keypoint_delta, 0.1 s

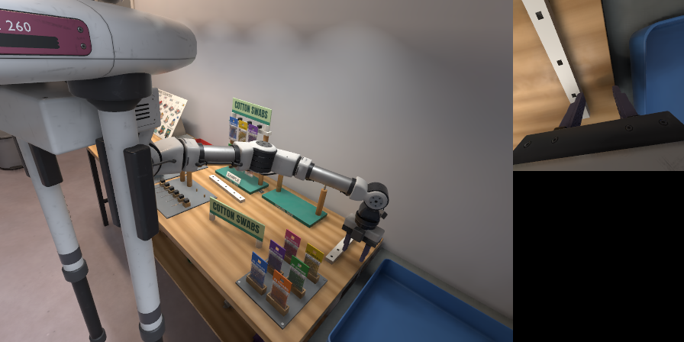R 384 581 619, -2 100 0, 71 1 -70, 50. Base. Camera 1404, 4 45 89, 100 -10 0

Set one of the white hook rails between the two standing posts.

R503500524 B500500500
